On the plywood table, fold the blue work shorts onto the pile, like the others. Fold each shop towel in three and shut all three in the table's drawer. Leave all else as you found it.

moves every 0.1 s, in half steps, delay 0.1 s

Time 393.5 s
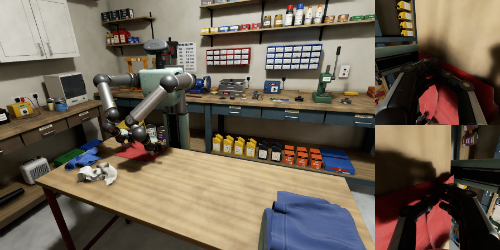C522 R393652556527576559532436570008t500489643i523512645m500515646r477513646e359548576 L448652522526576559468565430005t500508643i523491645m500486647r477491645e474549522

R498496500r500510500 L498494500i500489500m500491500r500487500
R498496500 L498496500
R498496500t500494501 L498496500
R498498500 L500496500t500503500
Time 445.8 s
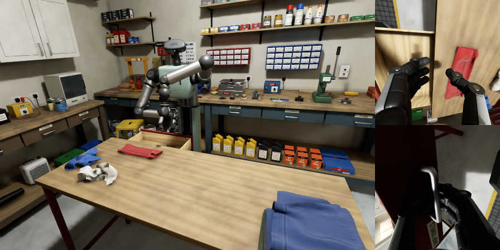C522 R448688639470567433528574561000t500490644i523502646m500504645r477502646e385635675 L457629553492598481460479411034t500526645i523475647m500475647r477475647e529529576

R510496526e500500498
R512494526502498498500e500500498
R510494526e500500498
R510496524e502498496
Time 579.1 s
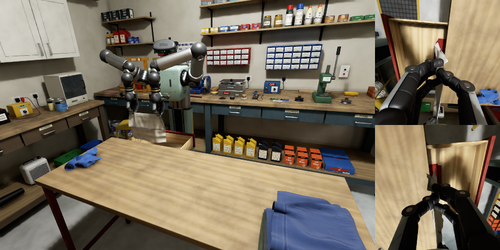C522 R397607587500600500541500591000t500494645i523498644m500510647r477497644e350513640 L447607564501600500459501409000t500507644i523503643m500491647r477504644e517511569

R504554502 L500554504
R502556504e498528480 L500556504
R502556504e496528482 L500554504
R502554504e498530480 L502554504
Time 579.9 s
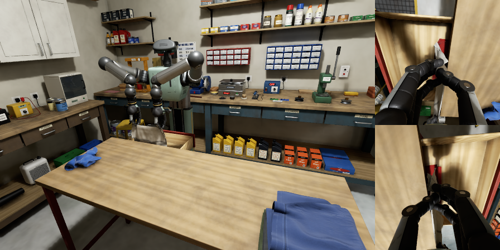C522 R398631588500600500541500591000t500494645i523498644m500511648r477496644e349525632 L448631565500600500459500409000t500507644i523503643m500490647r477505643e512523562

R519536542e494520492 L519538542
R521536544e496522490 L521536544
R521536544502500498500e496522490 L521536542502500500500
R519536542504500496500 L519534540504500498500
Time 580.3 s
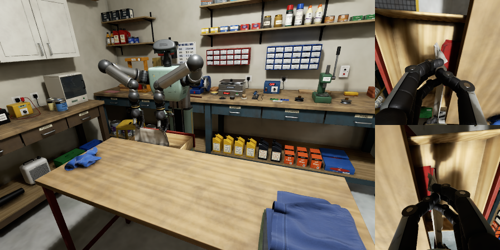C522 R401640595500600500541500591000t500494645i523498644m500511648r477496644e348530629 L451640573500600500458500409000t500507644i523503643m500490647r477505643e511528560

R517532540506500498500 L519534540506500498500
R517532540506500498500 L519532542506500498500
R519532540506500498500 L519534542506500496500
R519534542506502496500 L519534540506500496500
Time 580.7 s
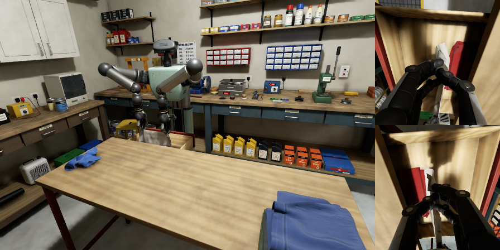C522 R405648604502600504541496591000t500494645i523498644m500511648r477496644e348535627 L455648582501600504459504409000t500507644i523503643m500490647r477505643e510533558

R519538540506500496500 L517536538508500498500
R517538536508500496500 L517536536508500498500
R514534530508500498500 L515534532506500496500
R512530528506500498500 L512530526506500498500
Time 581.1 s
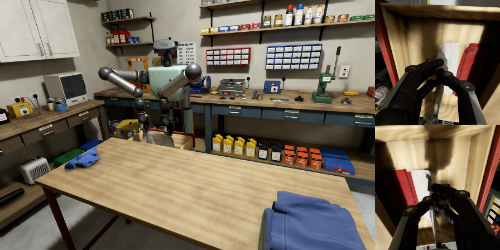C522 R409656612504600509541490591000t500494645i523498644m500511648r477496644e348543624 L459656590504599509459510410000t500507644i523503643m500490647r477505643e508540556

R508522522504500498500 L508524520e502538494
R506514516502500498500 L506516516502500498500e506536492
R504508508
hold
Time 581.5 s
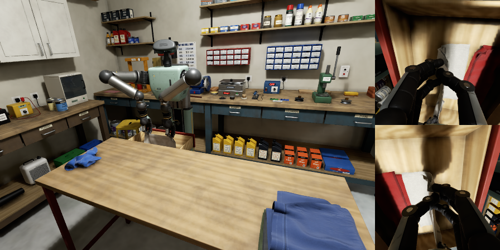C522 R411661616506599512541487590000t500494645i523498644m500511648r477496644e348548623 L461661594506599512459514410000t500507644i523503643m500490647r477505643e507547554

L500498502
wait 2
R500498502
L500500502
R500502504 L502504504502498500500
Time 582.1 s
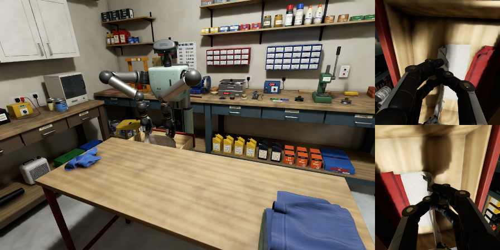C522 R411662617506599512541486590000t500494645i523498644m500511648r477496644e348548623 L461661594506599512459514410000t500507644i523503643m500490647r477505643e507548554

R502508506502500500500 L504508508
R502514508e506508494 L506514514502500500500
R502520508502500498500e502512496 L508520516
R500524502502500498500 L504526508502500500500
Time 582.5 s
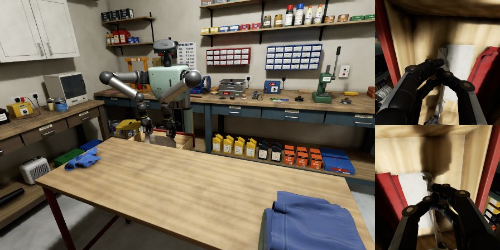C522 R411664618506599513541485590000t500494645i523498644m500511648r477496644e349549622 L462664596506599514459515410000t500507644i523503643m500490647r477505643e507550554

R496528496504500500500 L500528500
R492528486504500500500 L494528490502500498500
R490526478 L490526482504500498500e500530498
R488522474 L488522476502500500500e512538498
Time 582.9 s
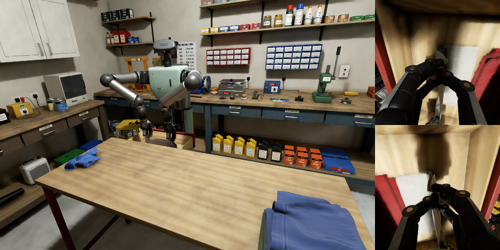C522 R410670616507598516541483590000t500494645i523498644m500511648r477496644e349553621 L461670595507599516459517410000t500507644i523503643m500490647r477505643e506554554

R488520472 L488518474
R488518472 L488518472
R486516472 L486516472
R486518472 L486516472
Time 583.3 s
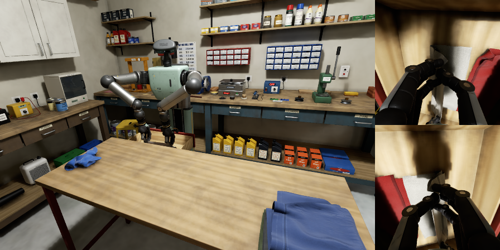C522 R408675609507598516541482590000t500494645i523498644m500511648r477496644e350556620 L459675589507598516459518410000t500507644i523503643m500490647r477505643e507560553

R488518472 L486518472
R488518474 L488520474
R488520474 L488520474
R488522476 L486520474
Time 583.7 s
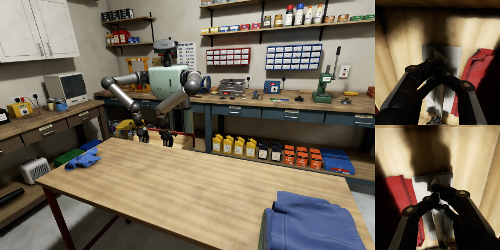C522 R405679603507598516541482590000t500494645i523498644m500511648r477496644e351559619 L456679583507598516459518410000t500507644i523503643m500490647r477505643e506562553

R490522476 L488522478
R492522480498500500500 L490522482498498502500
R492520484e494534506 L494520486
R494514488496500500500e494528504 L496514490498500502500
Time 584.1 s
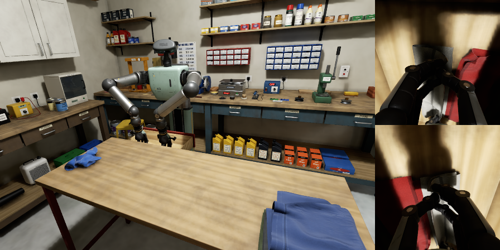C522 R402684598507598516541483590000t500494645i523498644m500511648r477496644e352562618 L453684578506599516460517410000t500507644i523503643m500490647r477505643e504565553

R496510494e500514500 L496508494
L498504498498500500500e498510500
Le500510502
R500498502
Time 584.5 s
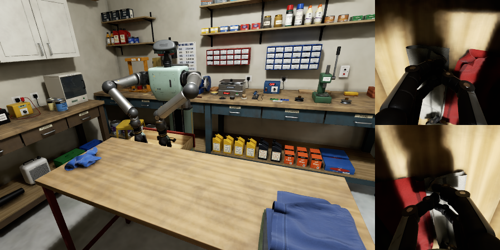C522 R402686596507599515541484590000t500494645i523498644m500511648r477496644e351566619 L453686576506599515460516410000t500507644i523503643m500490647r477505643e503567554

hold
hold
hold
hold
hold
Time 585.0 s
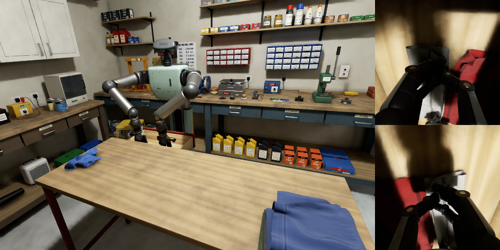C522 R402686596507599515541484590000t500495645i523498644m500511648r477496644e352566619 L453686576506599515460516410000t500507644i523503643m500490647r477505643e503568554

R500502500494502504500 L500500498494500502500
R498506498488502506500t500512494i500501500m500488496r500501500e498514502 L498502494488502504500t500491496i500499501m500510497r500499501
R498506496486500508500t500503497i500506501m500493497r500507501e494520506 L496504494484502506500t500498499i500492502m500504498r500491502
R496504494484500508500t500499500i500507502m500494498r500509502 L496502494482500508500t500502501i500490503m500503499r500488503
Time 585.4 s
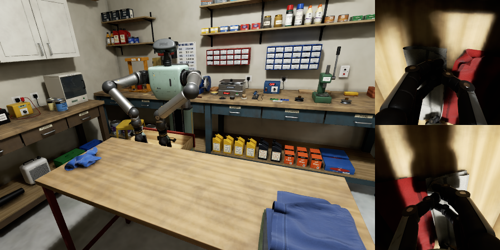C522 R401687596504599509542490590000t500495644i523499644m500512648r477497644e351566619 L452687575504600509459510410000t500507644i523502644m500490647r477504644e503568554

R498502494480500508500t500493501i500510503m500498499r500512503 L498498496482500510500t500507501i500487502m500498499r500485502
R498500496478500508500t500495501i500507502m500496498r500507502 L498496496480500510500t500505502i500494502m500501499r500493502
R498496498478500510500t500492501i500507501m500500498r500507501 L498496496478498510500t500507501i500494501m500497499r500493501
R498494496478500510500t500497500i500502500m500499499r500502500 L498494496478500510500t500503500i500497500m500499500r500497500e508512502
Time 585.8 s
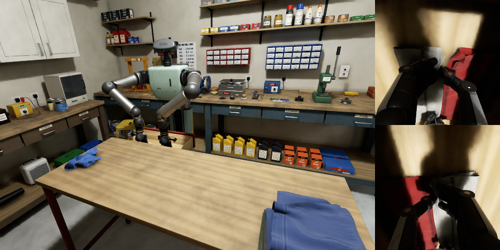C522 R400687594497600495542506591001t500490645i523508646m500509647r477508646e350568620 L451687573497600495459494409004t500511645i523491646m500490646r477491646e505568554

R498492496480500508500t500496500i500504500m500504500r500505500 L498494498480500508500t500505500i500495500m500495500r500494500
R498494498482500508500t500499500i500502500m500502501r500502500 L498494498482500508500t500501500i500498500m500498500r500498500
R498494500484500508500t500496500i500505500m500505500r500505500e498512502 L500496498484500506500t500504500i500496500m500496500r500496500
R500494500488500506500t500493500i500507500m500508500r500507500 L500496500488500506500t500506500i500493500m500494500r500494500
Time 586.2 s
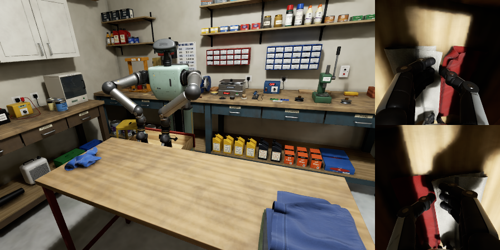C522 R400686593491598481541521589007t500487645i523512646m500511646r477512647e350568620 L451686572491598481459479411011t500515645i523487646m500487646r477487647e506569554

Rt500490500i500510500m500510500r500510500e494514506 L498494500492500504500t500509500i500490500m500490500r500490500
R500496500t500488500i500511500m500512500r500512500e492518510 Lt500511500i500489500m500489500r500489500
R500498500498500500500t500488500i500512500m500512500r500512500 Lt500512500i500488500m500488500r500488500
Rt500490500i500510500m500510500r500510500
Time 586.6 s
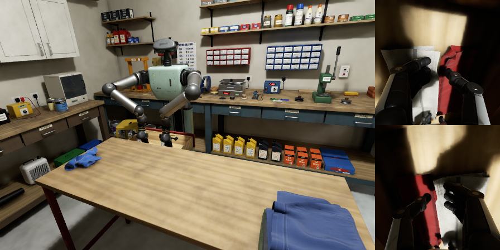C522 R400685592489597477540525588029t500476645i523522646m500523646r477523647e349571621 L451685572489596476460474412031t500524645i523476646m500476646r477476646e506570554

Rr500506500 Lt500506500
L502498502
R502496504m500501500 L502496504
R504488510 L504488508
